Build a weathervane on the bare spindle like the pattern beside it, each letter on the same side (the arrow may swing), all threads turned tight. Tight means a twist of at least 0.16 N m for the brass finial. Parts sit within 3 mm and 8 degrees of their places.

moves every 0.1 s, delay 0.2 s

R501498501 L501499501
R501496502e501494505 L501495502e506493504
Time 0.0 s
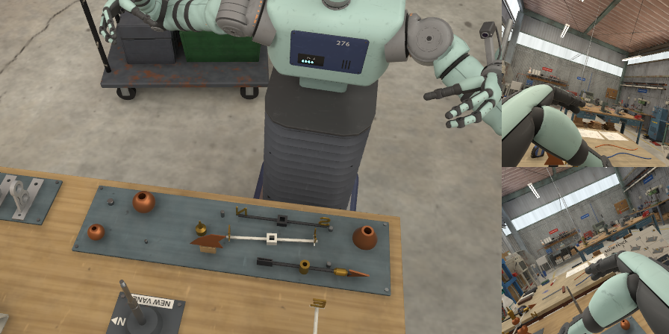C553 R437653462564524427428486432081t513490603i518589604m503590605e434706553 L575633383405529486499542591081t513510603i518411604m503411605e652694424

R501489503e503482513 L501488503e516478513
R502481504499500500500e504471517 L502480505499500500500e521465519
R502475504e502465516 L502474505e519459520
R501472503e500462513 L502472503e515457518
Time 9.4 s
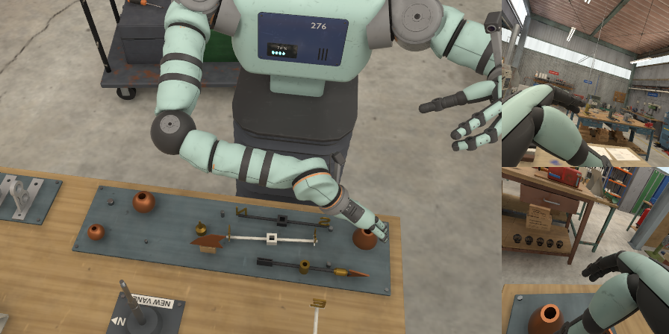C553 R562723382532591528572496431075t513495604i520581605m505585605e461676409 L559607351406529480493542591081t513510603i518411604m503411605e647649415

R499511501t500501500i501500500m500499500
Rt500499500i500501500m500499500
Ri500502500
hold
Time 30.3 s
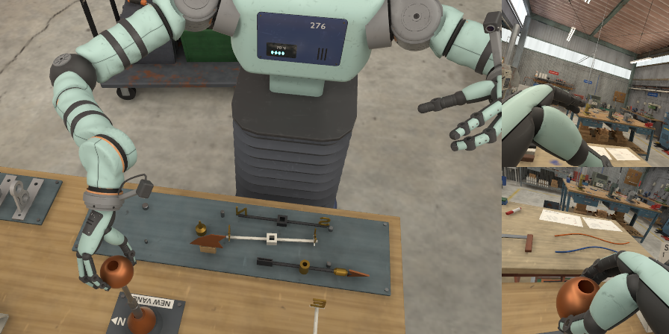C553 R442686337534587464433495426044t513508604i520565606m505565606e409662436 L559607351406529480494542591081t513510603i518411604m503411605e647649415

R500524502
R501528501
R500533501
R500530501
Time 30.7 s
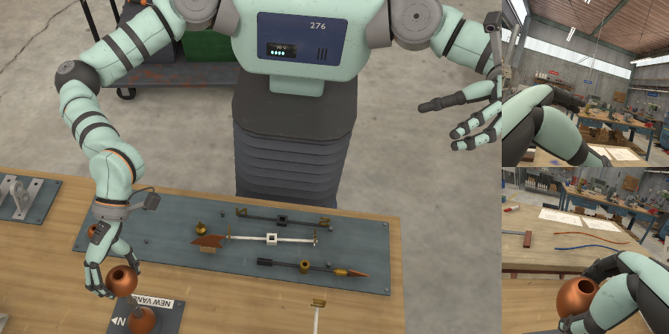C553 R442695337532587462433492426044t513508604i520565606m505565606e410667437 L559607351406529480494542591081t513510603i518411604m503411605e647649415

R500523502
R500518502
R500516501
R500518501
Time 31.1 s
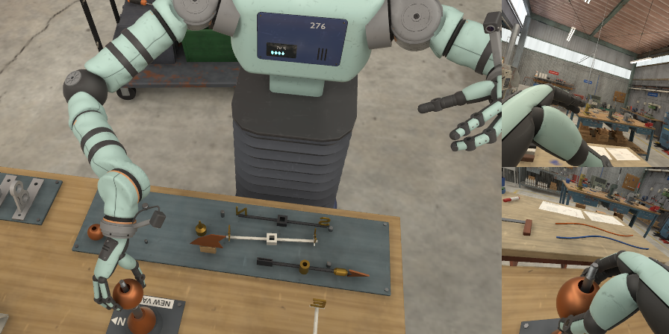C553 R442709337532587462433492426044t513508604i520565606m505565606e411674438 L559607351406529480494542591081t513510603i518411604m503411605e647649415

R500521501
R500523502
R500524502
R500520501
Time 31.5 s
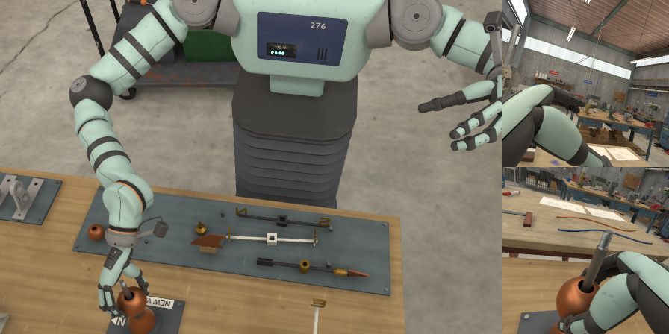C553 R442718336532587462433492426044t513508604i520565606m505565606e413679439 L559607351406529480494542591081t513510603i518411604m503411605e647649415

R500513501
R500505502
R500501502
hold
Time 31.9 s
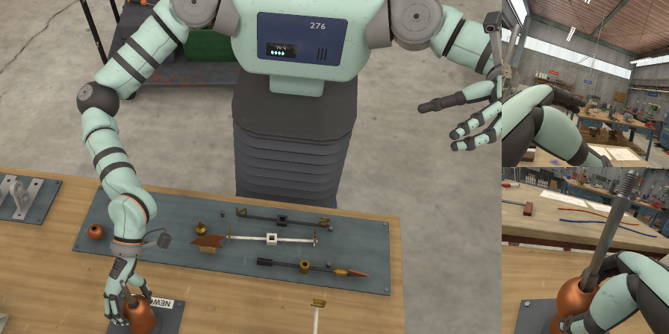C553 R442727336532587462433492426044t513508604i520565606m505565606e415684440 L559607351406529480494542591081t513510603i518411604m503411605e647649415

hold
Rt500517498
Rt500508500i499496500m500495499
R500499501500499500500t500499500i500501500m500500501
R500499501500498500500m500501500
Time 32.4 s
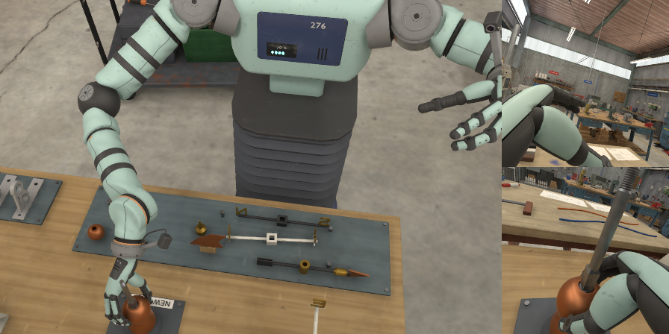C553 R442727337532587462433492426044t513509604i520565606m505565606e416684440 L559607351406529480494542591081t513510603i518411604m503411605e647649415

Rt500499500i500502500m500502500
R500498501500499499500t500498500i500502500m500502499
R499496502t500497500i500503500m500503500
R496489505500499500500t500492500i500510500m500510500
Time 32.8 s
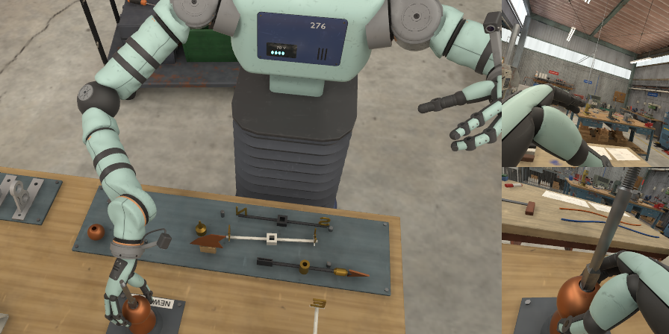C553 R442728337533587462434492425048t513507604i521567606m505567606e415684440 L559607351406529480494542591081t513510603i518411604m503411605e647649415

R494482509t500491500i500512500m500512500e489487504
R491474512t499494500
R489469514t499499500
R490473512
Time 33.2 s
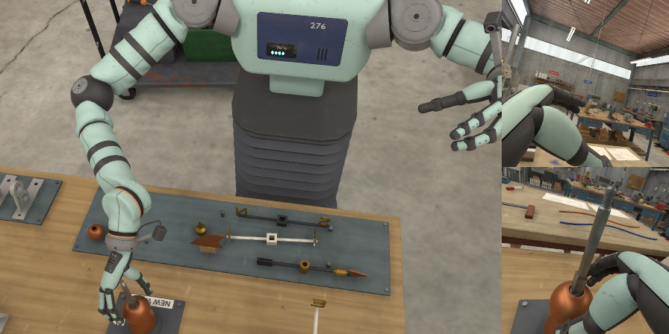C553 R440722339533587463435492424066t513499605i521578606m505577606e412681441 L559607351406529480494542591081t513510603i518411604m503411605e647649415

R493481508t500501500i499500500
R497490504
hold
R500498501
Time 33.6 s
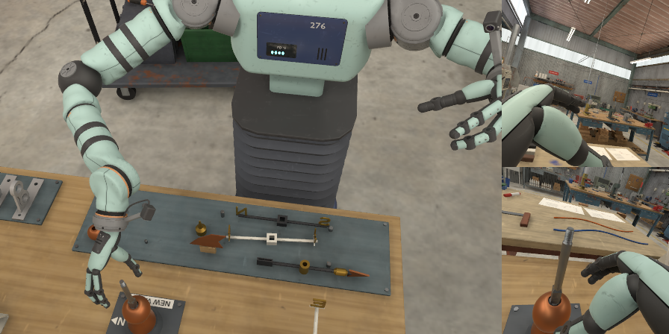C553 R437713343533587463435492424069t513499605i520580606m505580606e407674446 L559607351406529480494542591081t513510603i518411604m503411605e647649415

hold
R499498503t500502500i500499500m500498500
R496494511501498500500t500508500i500493500m500492500
R493490520501496500500t500512500i500490500m500489500
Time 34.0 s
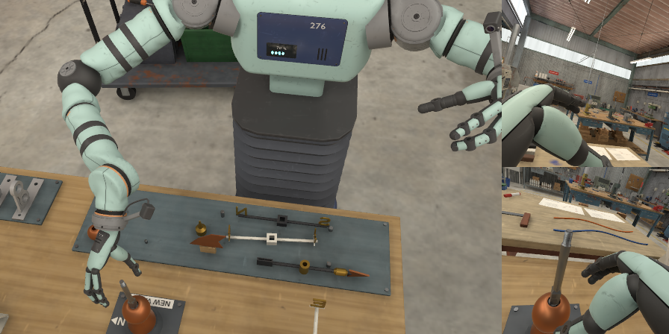C553 R437712343533587463435492424069t513499605i520580606m505580606e406674446 L559607351406529480494542591081t513510603i518411604m503411605e647649415

R499489530501494501500t500511500i500490500m500488500
R510490536502492501500t500510500i500490500m500493500
R525495534502492500500t500503500i500497500m500495500
R537500529502492500500t500503500i500495500m500496500
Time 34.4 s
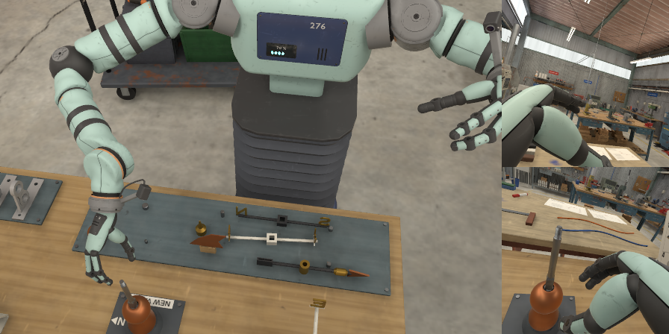C553 R436709353535588466440493420046t513510605i520570606m505568606e402670452 L559607351406529480494542591081t513510603i518411604m503411605e647649415

R544502525502492500500t500499500i500498500m500499500
R546503524502493500500t500504499i500495499m500497499
R546503524501493501500t500501500i500498500m500499500e506510491
R546502525501493501500t500504499i500497499m500497499
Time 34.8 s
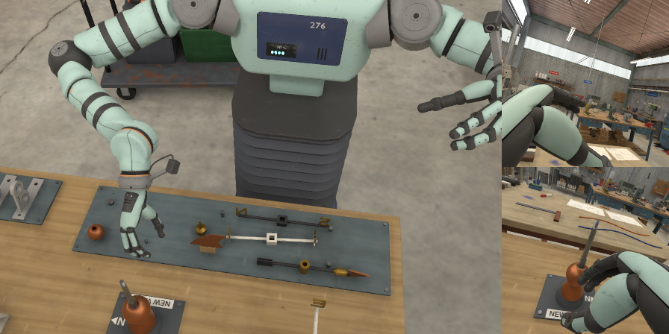C553 R452709366538588473450495414039t513513605i520564606m505564606e400669457 L559607351406529480494542591081t513510603i518411604m503411605e647649415

R545502525502493500500t500501500i500501500m501500500
R544503524502492500500i500501500
R544505525502492500500m500501500
R543507526502493500500
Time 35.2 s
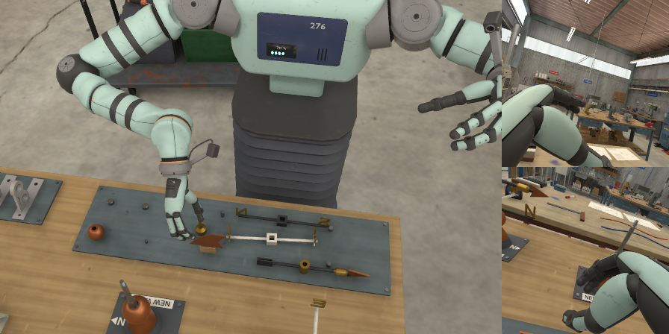C553 R473711376539589479459496409034t513516604i520562605m506562605e404675452 L559607351406529480494542591081t513510603i518411604m503411605e647649415

R541510527501493501500
R540513528501493501500
R538515529502493501500e521523492
R536518529502493500500e522522495
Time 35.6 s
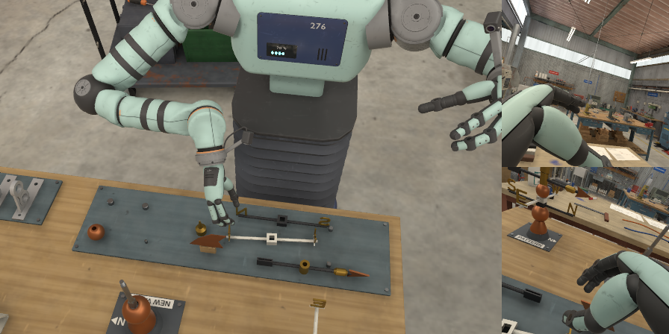C553 R491716387540590485470497405035t513516604i520563605m505563605e411685447 L559607351406529480494542591081t513510603i518411604m503411605e647649415

R534523525501492500500
R530527520501493501500
R521524511501494501500
R513519504501496500500
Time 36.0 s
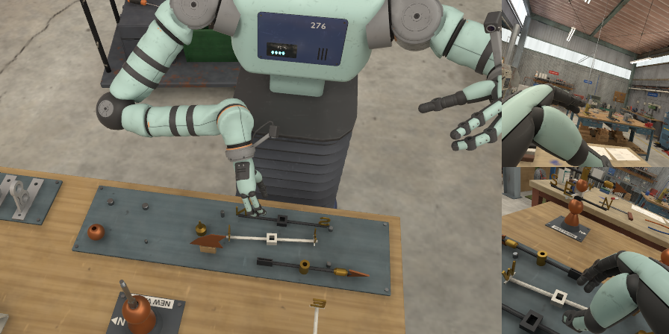C553 R507725399540591491480499402035t513516604i520563605m505563605e421696445 L559607351406529480493542591081t513510603i518411604m503411605e647649415

R506510501
R500502501500499500500
hold
hold
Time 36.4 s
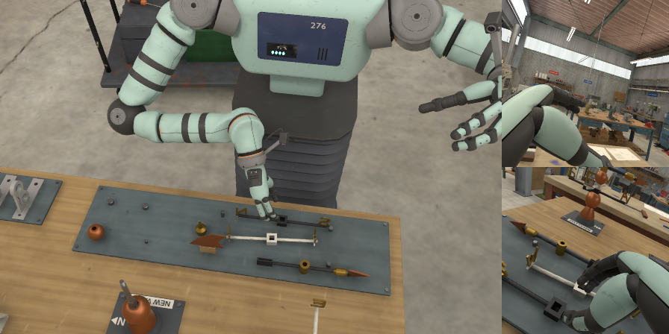C553 R513733400540591494485500401035t513516604i520563605m505563605e426701445 L559607351406529480493542591081t513510603i518411604m503411605e647649415

hold
hold
R504509500t500501500i500499500e504502498
R509519498t500507499i500496499m500497499e509506498
R510522498t500501500i500499500m500499500e511508500
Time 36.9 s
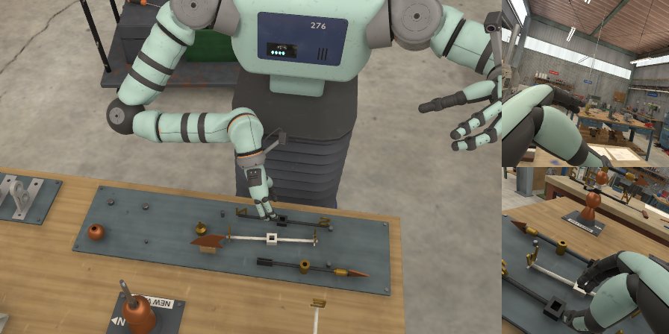C553 R513733401540591494485500401035t513516604i520563605m505563605e426701445 L559607351406529480493542591081t513510603i518411604m503411605e647649415

R509520499t500507499i500497499m500497499e510508501
R507516500t500499501i500500501m500499501e508506501
R505511501t500503500i500499500m500499500e506504501
R502505501t500497501m500500501e503502500
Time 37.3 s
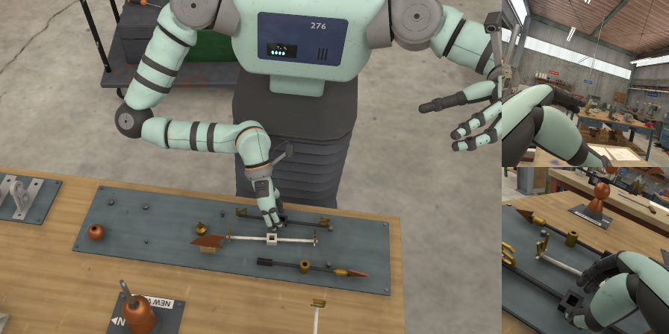C553 R517743399540591494485500401028t513520604i520560605m505561604e430704445 L559607351406529480493542591081t513510603i518411604m503411605e647649415

Rt500498500e501501500
R500501501i500501500
hold
Rt500503500i500498500m500499501
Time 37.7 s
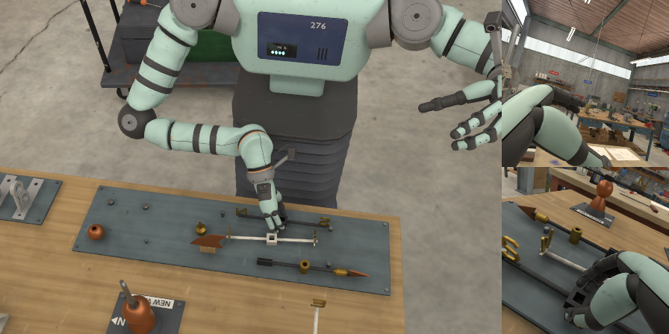C553 R518745399540591494485499401029t513518604i520560605m505560604e432705445 L559607351406529480494542591081t513510603i518411604m503411605e647649415

Rt500505500i500496500m500497501
hold
Rt500499500i500496500m500497501
Rt500498500i500496500m500496501
Ri501500500
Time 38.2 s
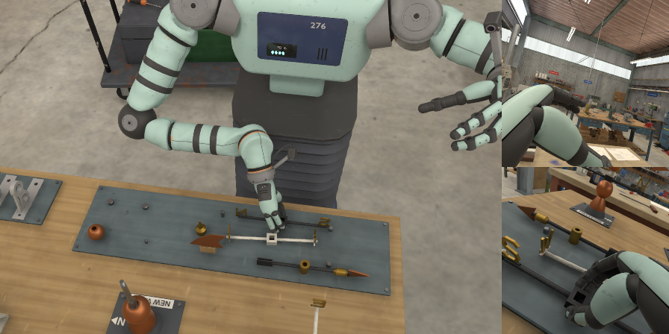C553 R518745399540591493485499401024t513522604i520557605m506558605e432705446 L559607351406529480494542591081t513510603i518411604m503411605e647649415

Ri500501500m500496500
Ri500502500m499495500
hold
hold
Rm500495500
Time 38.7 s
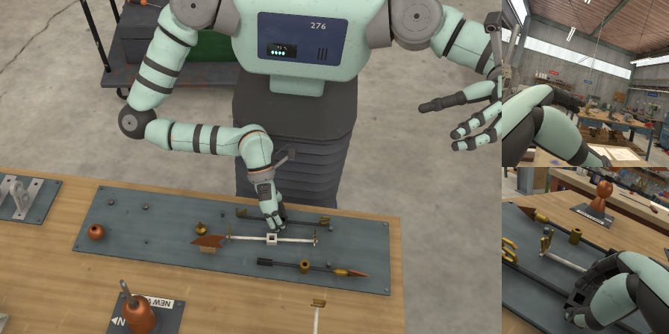C553 R518745399540591493485499401024t512519604i520557605m506555605e432705445 L559607351406529480493542591081t513510603i518411604m503411605e647649415

hold
Rt500505500i500498500m500499500
Rt501512498i499495499m499497499
Rt502519495i499492498m499493497
R499501502t502518494i499492497m499491496
R499499502t501518494i499491497m499489496
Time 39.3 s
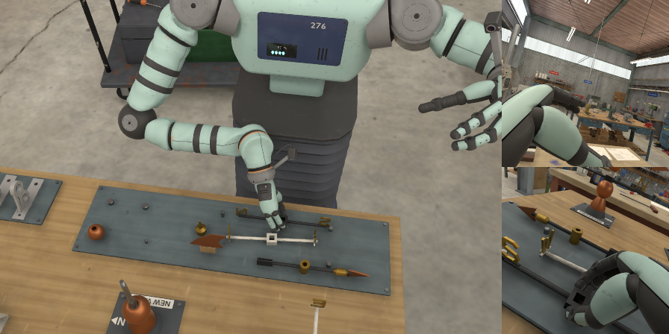C553 R518745399540591493485499401021t513522605i520555605m506555605e432705445 L559607351406529480493542591081t513510603i518411604m503411605e647649415

R499491502i499491498
R499480501
R499471501t501512497i499495499m499492498e499494492
R499465501t501513496i499494498e500492489
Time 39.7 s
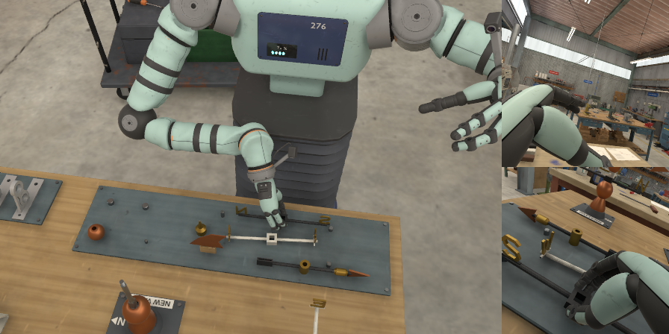C553 R518742399540591494485500401019t513523604i520554605m505554605e432705446 L559607351406529480493542591081t513510603i518411604m503411605e647649415

R499455501t501515496m500491497e502492487
R500447500t501517495i499492498m500490496e506491483
R500444501t501518495e509490479
R500443501e512487476
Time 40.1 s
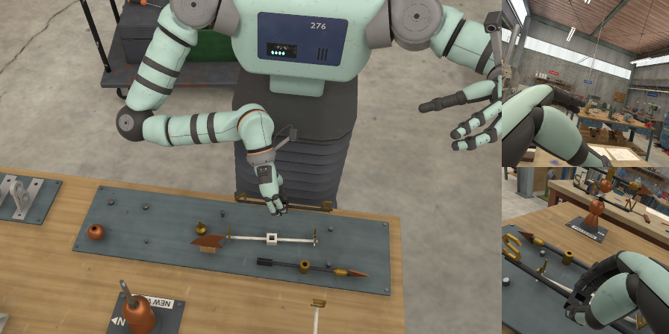C553 R518726399540591494485500401019t513522604i519554605m505554605e432702441 L559607351406529480493542591081t513510603i518411604m503411605e647649415

R500443501t501518494e514483472
R500443501e513474467
R499443501e510462463
R497443499
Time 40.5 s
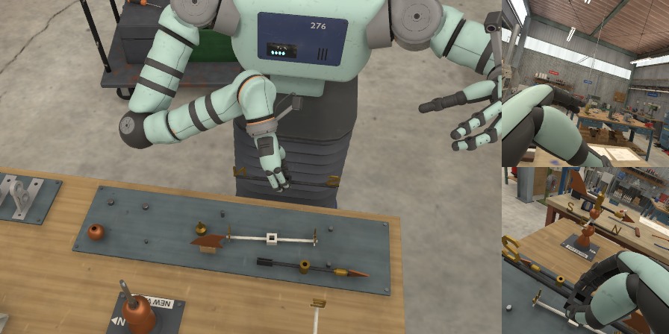C553 R518701399540591494485500401019t513523604i519554605m505554605e437697431 L559607351406529480493542591081t513510603i518411604m503411605e647649415

R490447492
R480453485e485463490
R469468477e482493507
R461484470e482516518
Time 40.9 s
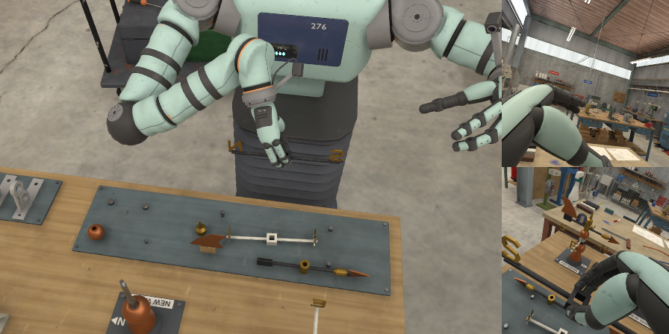C553 R515678396540591494485500401019t513523604i519554605m505554605e437677417 L559607351406529480493542591081t513510603i518411604m503411605e647649415

R457494467e486525522
R457498466e491525520
R457499465499501500500e496522516
R458500465e499517512
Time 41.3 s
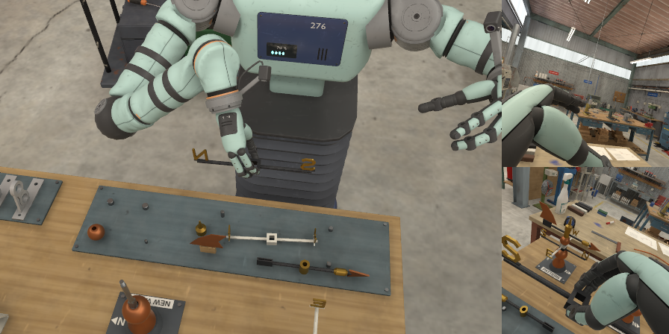C553 R498672383541591495486501401019t513523604i519554605m505554605e430679423 L559607351406529480494542591081t513510603i518411604m503411605e647649415

R458500466e501512508
R457499466e502507504
R457499466e503503500
R458499466e504499496
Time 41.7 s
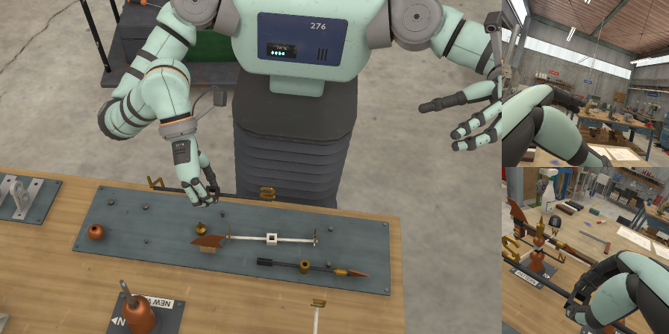C553 R479672367541591495486501401019t513523604i519554605m506554605e428686428 L559607351406529480493542591081t513510603i518411604m503411605e647649415

R458499465e505496493
R458500465
R458502466
R459506468
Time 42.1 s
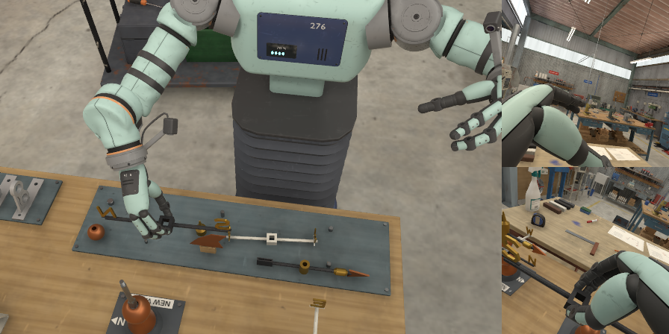C553 R460672352541591495486501401019t513523604i519554605m505554605e429686427 L559607351406529480493542591081t513510603i518411604m503411605e647649415

R467517473
R476529481
R487530490
R496524497
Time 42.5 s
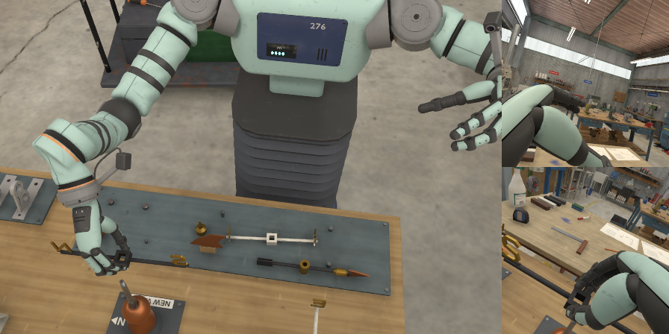C553 R444678339541591494486501401019t513523604i519554605m505554605e430681424 L559607351406529480493542591081t513510603i518411604m503411605e647649415

R500514500
hold
hold
hold
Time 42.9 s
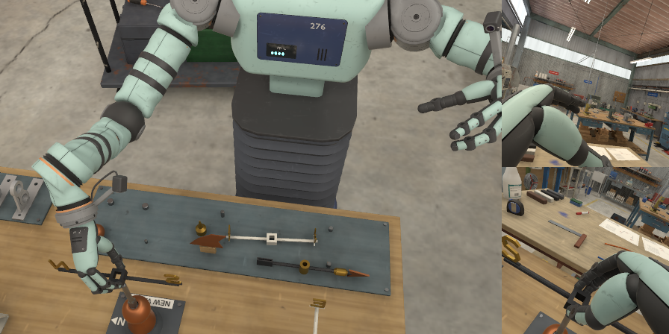C553 R442687337541591494485500401019t513523604i519554605m505554605e431685426 L559607351406529480494542591081t513510603i518411604m503411605e647649415

R501505502498501502500t500517495i500492497m499489495
R501513502496501503500
R501517502497501502500
R500520502e507512505
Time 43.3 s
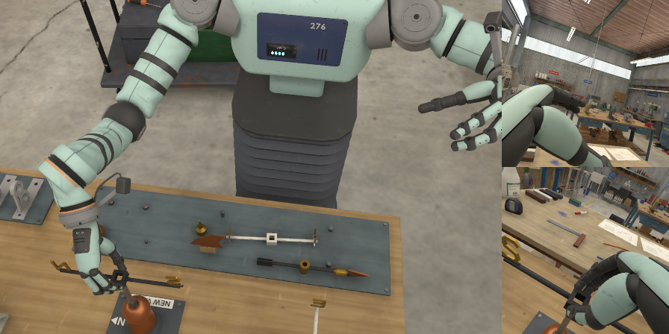C553 R442690337539592492484498401019t512522604i520554605m505554605e431687427 L559607351406529480494542591081t513510603i518411604m503411605e647649415

R500527502
R500533501t501518494i499494498
R500533501
R500529502
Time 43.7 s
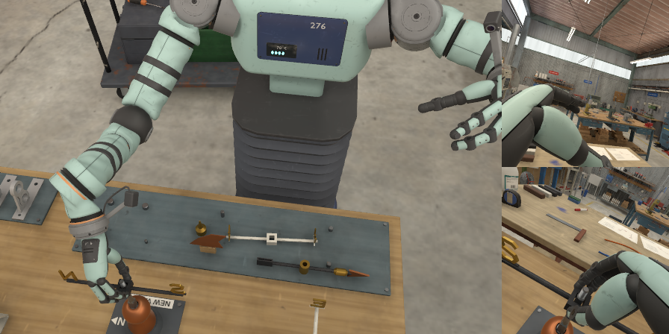C553 R442701337538592490484496401019t511522604i520553605m505553605e433693430 L559607351406529480494542591081t513510603i518411604m503411605e647649415

R500524502
R500518502
R500513501
R500510501
